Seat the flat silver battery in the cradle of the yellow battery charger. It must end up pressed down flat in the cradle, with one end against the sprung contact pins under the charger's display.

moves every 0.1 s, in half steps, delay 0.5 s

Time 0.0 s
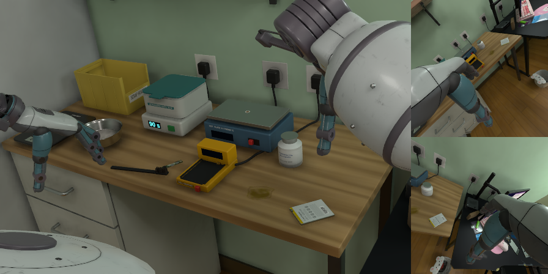C528 R551599436500600501578499563119t521486652i530630654m506630655e574586320 L410624469500600500422500438119t521514652i530370654m506370654e307644433

hold
L509502501500498500500t500497501i500503501m500504500
L521506502500494500500t500493501i500507501m500507500
L540512505500490500500t500490501i500510501m500510500
L558518507500486500500t500490500i500510500m500510500
L578524509500480500500t500490500i500509500m500511500
L595528509500474500500t500490500i500510500m500511500
L608532512502472501500t500489500i500510500m500511500
L615534512503470499500t500489500i500510500m500510500
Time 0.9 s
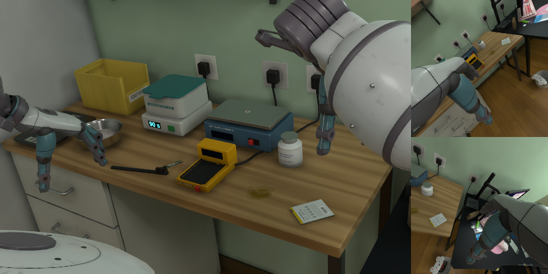C528 R551599436500600501578499563119t521486652i530630654m506630655e574586320 L416626470500600500425500434105t522504653i530380655m506379654e308643435

L616534513503470499500t500499500i500499500m500501500
L618534511501470498500t500492500i500504500m500503500
L618534514501470498500t499500500i500501500
L619536513501468498500t500496500i500503500m500505500
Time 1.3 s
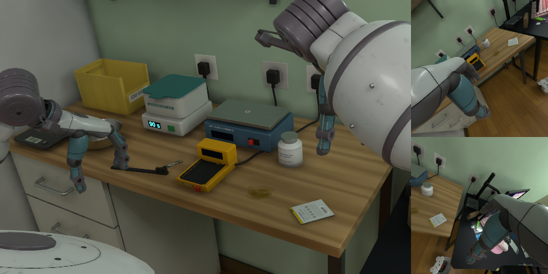C528 R551599436500600501578499563119t521486652i530630654m506630655e574586320 L432630472499600500436499423082t522493653i530392655m506391654e317634446

L619536513503468499500t500498500i500504500m500504500e625454569
L619536513503468499500t500497500e635466564
L618536514503470499500t500495500m500502500
L618536514501470498500t501485498i500508499m500506499
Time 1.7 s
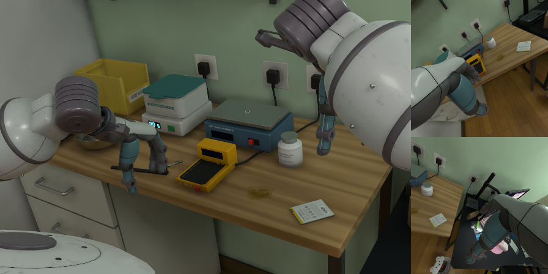C528 R551599436500600501578499563119t521486652i530630654m506630655e574586320 L458638475500600500455499410069t521486653i530396655m506397654e335623461

L616534513501470498500t500499500i500502500m500501500
L618534511503468499500t500505500i500498500m500498500
L618534511502468501500i500496500e643460517
L618536511502470501500e638442503
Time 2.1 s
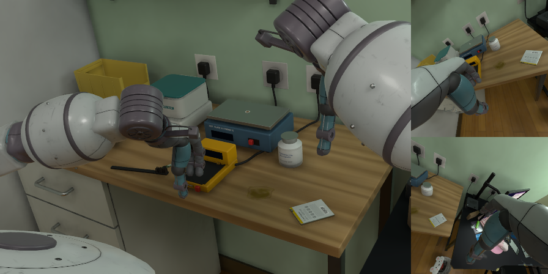C528 R551599436500600501578499563119t521486652i530630654m506630655e574586320 L479644477500600500473500404063t521483653i530400655m506400655e361615474

L615534515503470499500e634430491
L614534514503470499500
L611534514501472498500
L603540511501474498500
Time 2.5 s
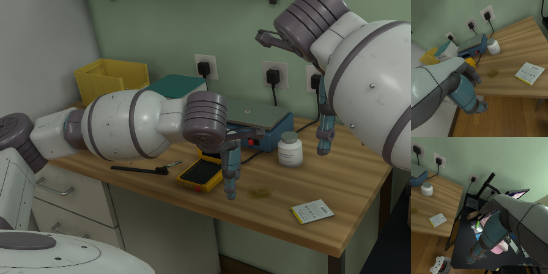C528 R551599436500600501578499563119t521486652i530630654m506630655e574586320 L505652480499600499498499400062t521483653i530401655m506400654e389609480

L584542511501480498500
L565542507501486498500
L540536505e545524494
L522528503e526520498
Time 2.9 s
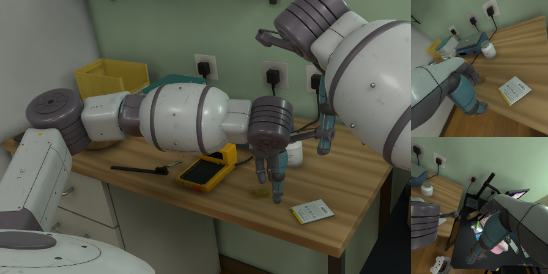C528 R551599435500600501578499563119t521486652i530630654m506630655e574586320 L527659483499600499518500402063t521484653i530401655m506400654e417599477

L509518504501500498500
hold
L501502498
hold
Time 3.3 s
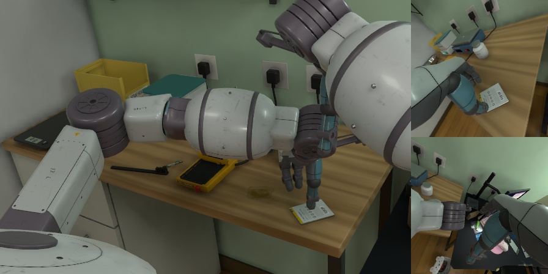C528 R551599436500600501578499563119t521486652i530630654m506630655e574586320 L539666484499600499526500403063t521484653i530401655m506400654e433602475

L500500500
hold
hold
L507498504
